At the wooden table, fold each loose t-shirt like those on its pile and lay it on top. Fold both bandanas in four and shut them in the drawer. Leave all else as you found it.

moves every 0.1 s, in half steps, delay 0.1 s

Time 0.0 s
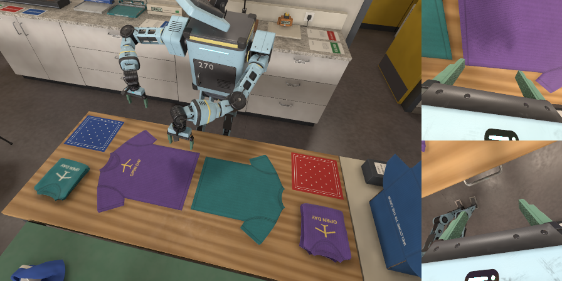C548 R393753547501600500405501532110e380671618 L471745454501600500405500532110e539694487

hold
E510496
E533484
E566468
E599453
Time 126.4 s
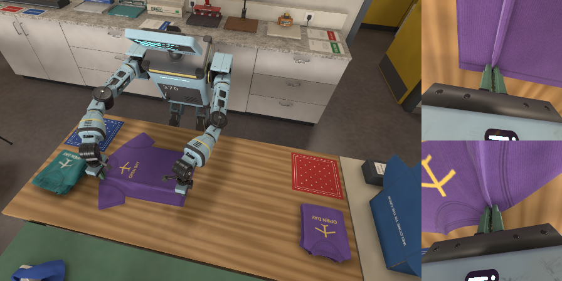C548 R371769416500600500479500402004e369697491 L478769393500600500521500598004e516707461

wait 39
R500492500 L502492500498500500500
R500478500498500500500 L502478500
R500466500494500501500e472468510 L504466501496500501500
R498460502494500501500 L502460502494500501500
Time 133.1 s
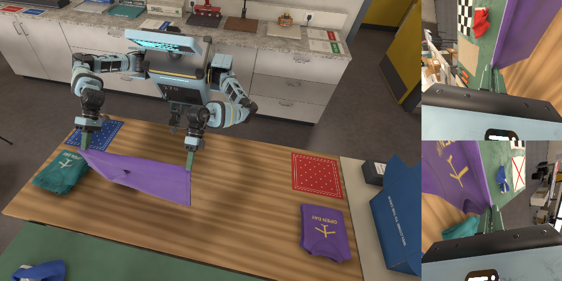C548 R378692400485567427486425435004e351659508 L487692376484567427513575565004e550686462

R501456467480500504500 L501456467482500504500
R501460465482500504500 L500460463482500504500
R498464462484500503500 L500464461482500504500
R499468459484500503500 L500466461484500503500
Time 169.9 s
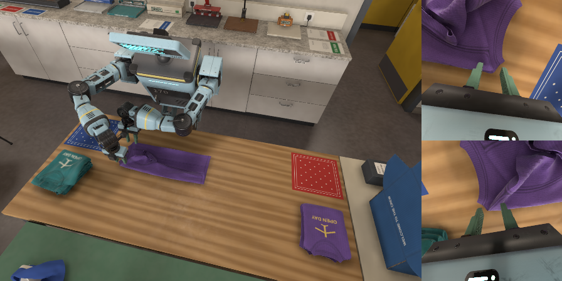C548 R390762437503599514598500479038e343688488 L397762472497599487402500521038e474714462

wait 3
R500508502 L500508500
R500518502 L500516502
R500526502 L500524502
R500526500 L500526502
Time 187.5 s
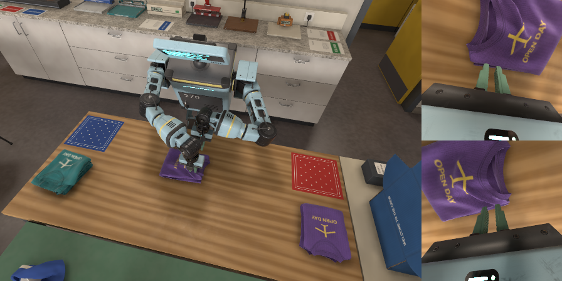C548 R485750418503599514598500479016e431686466 L492750454490599488402493521014e572709445

B500472500
B500477500
B500483500
B500490500
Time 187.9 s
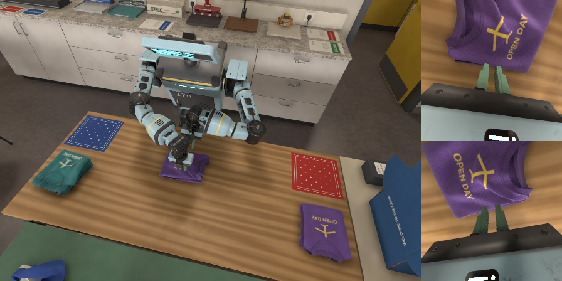C548 R474750420503599514598500479016e421686468 L481750456490599488402493521014e561709447

hold
hold
R490504502500500498524 L490504502499500496526 B500500500
R476506503499500494500 L476506503498500492500
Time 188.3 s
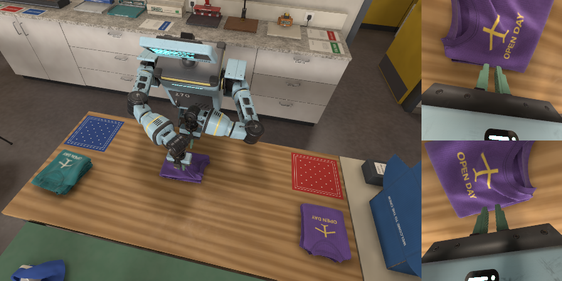C548 R473751420503599514598500480016e418686468 L480751456491599488402494521018e559709447

R462508504498502490500 L462508506498500488500
R460510506498502490500 L460510506497500486500e436482489
R459512509498500490500 L458510507497502486500e430466488
R455512507498500488500 L455510507497502486500e425472493
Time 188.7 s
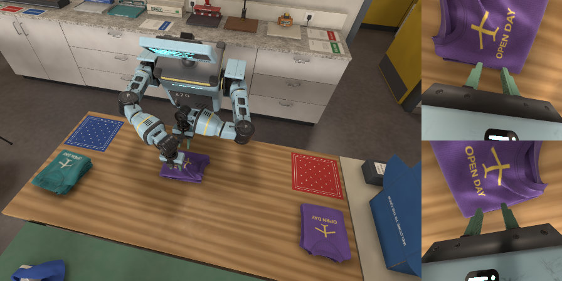C548 R464753422510599512597492479040e405687470 L471753457501599486402504521040e545705445

R451512508498500488500 L451512510497500484500e420474498
R452510506498502488500 L451512508497500484500e421472504
R456510505498502488500 L455510507497502486500e428474507
R460510506498500490500 L460508506497502486500e435476509
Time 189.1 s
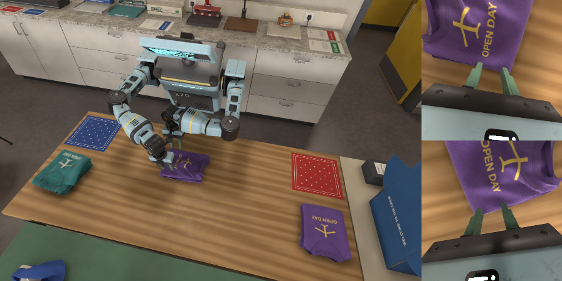C548 R454755423520598509596483478040e391689473 L461755459512598483404516522040e528699445

R467510507498500492500 L467508507498500488500e445472509
R474506503498500492500 L473506506498500492500e455482511
R484506503 L484504503e477494507
hold
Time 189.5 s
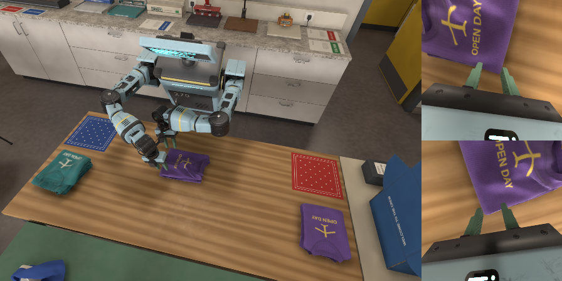C548 R448757424525597509595478478040e384691476 L455757460519597482405522522040e518696447

L502500500498500500500
hold
L500500500500500500500
hold
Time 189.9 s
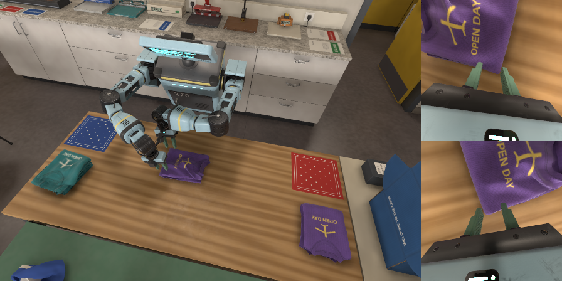C548 R448757424524597509595478478040e384691476 L455757460519596481405522522040e518696447

R498506500 L498506500
R496512501500498500500 L496514501500496500500
R496518501500496500500 L494518501
R496522501500496500500 L494520501500496500500
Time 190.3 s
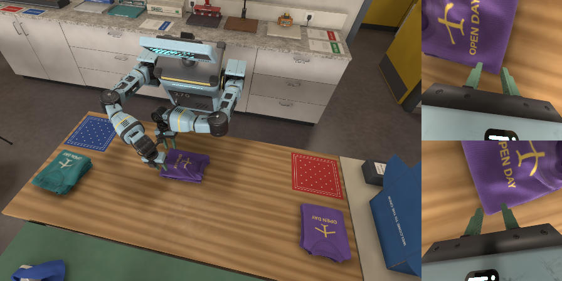C548 R447759424524597509595478480040e384692476 L454759460519596482405523520040e517697448

R498524500500496500500 L496524503
R498526500 L498526502
R498526500 L500524500
R500524500 L500522500
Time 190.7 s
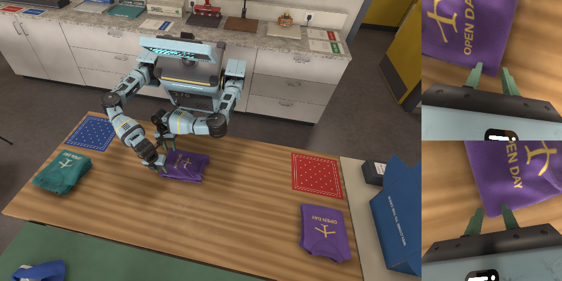C548 R447765424524597510596478482040e384696476 L454765460519596482404523519040e516700448

R500518500 L500520500
R500514500e502502500 L500516500
R500508500e500498500 L500510500
Re500498500
